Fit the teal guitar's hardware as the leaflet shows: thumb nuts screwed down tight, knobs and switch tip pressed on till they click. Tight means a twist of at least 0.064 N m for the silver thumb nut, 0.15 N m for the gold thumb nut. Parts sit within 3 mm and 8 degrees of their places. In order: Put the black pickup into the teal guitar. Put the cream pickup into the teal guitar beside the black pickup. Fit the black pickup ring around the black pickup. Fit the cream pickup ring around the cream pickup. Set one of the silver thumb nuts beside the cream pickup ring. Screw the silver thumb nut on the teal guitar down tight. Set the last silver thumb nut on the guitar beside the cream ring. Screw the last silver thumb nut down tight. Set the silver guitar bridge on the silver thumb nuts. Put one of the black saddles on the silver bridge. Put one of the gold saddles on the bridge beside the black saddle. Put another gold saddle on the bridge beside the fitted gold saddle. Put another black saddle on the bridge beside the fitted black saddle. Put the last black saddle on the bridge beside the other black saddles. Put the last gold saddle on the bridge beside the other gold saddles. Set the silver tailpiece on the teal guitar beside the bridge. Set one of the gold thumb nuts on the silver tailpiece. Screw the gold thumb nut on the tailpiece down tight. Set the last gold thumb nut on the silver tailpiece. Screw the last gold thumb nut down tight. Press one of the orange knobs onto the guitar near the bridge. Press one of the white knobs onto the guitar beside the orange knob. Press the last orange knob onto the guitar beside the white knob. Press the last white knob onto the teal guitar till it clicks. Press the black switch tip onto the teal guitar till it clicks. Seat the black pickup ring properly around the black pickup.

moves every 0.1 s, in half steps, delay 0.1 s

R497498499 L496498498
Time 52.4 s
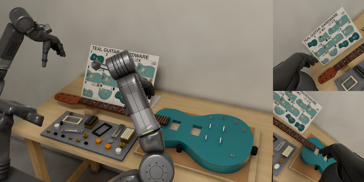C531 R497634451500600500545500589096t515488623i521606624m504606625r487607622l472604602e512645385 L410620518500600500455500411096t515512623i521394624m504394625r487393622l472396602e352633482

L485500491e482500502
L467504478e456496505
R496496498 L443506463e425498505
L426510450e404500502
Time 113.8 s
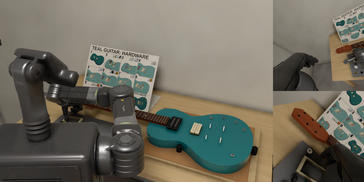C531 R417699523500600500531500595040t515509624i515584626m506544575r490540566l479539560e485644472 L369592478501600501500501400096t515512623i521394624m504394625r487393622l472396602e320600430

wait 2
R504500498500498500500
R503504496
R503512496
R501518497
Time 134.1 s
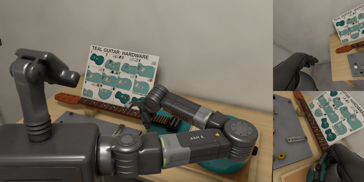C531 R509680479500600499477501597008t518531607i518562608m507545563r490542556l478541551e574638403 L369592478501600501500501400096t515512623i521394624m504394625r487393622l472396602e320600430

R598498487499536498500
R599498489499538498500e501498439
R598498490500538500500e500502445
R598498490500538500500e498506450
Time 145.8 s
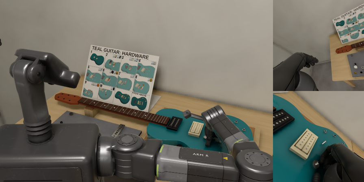C531 R572695471499600500540501592014t517526606i517568608m507543574r490540566l479539560e572635372 L370591477501600501500501400096t515512623i521394624m504394625r487393622l472396602e320600430

R471498496e499508498
R491498469
R518498455
R532502464
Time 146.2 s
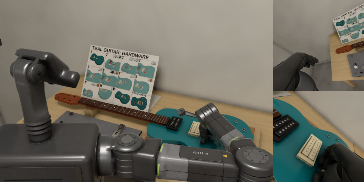C531 R568695473500600500540500592014t517526606i517567608m507544574r490540566l479539560e572636373 L369592478501600501500501400096t515512623i521394624m504394625r487393622l472396602e320600431

R527502500
R504500536
R478498546
R467498532
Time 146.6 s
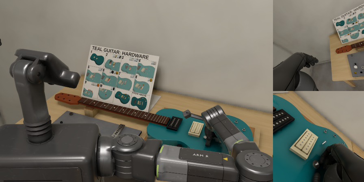C531 R573695470499600500540501592014t517526606i517567608m507543574r490540566l479539560e572636372 L369591477501600501500501400096t515512623i521394624m504394625r487393622l472396602e320600430

R471498496
R490498467
R518498455
R534502461e490500461
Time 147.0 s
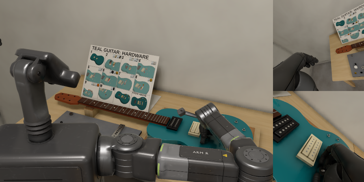C531 R568695472500600500540500592014t517526606i517567608m507544574r490540566l479539560e572635373 L369592478501600501500501400096t515512623i521394624m504394625r487393622l472396602e320600430

R534502488
R519500511
R492500524
R473498522
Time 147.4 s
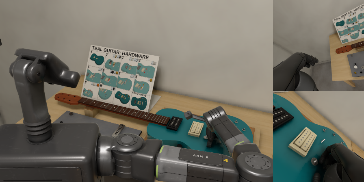C531 R574695469499600500540501592014t517526606i517567608m507543574r490540566l479539560e572635369 L369591478501600501500501400096t515512623i521394624m504394625r487393622l472396602e320600430

R473498513
Ri500501500
hold
R500498500
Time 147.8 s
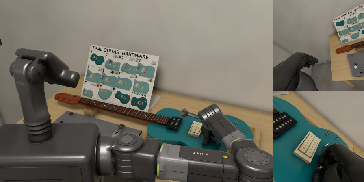C531 R570695472499600500540501592014t517526606i517567608m507543574r490540566l479539560e572636372 L369592478501600501500501400096t515512623i521394624m504394625r487393622l472396602e320600430

hold
hold
R490498494
R486498485
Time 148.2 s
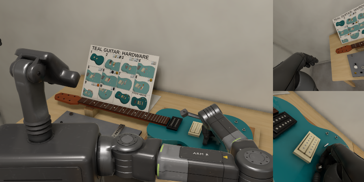C531 R570695472499600500540501592014t517527606i517568608m507543574r490540566l479539560e572636372 L369592478501600501500501400096t515512623i521394624m504394625r487393622l472396602e320600430

R504498476
R525498479
R524500504i500496499
R504500536i500496499
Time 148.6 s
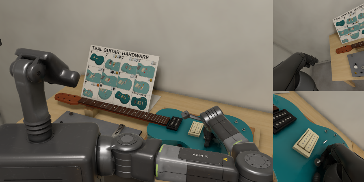C531 R572695468499600500540501592015t517527606i517569608m507543574r490540566l479539560e571635369 L369592478501600501500501400096t515512623i521394624m504394625r487393622l472396602e320600430

R478498546i500499500
R465498533
R472498498
R493498468e492502466
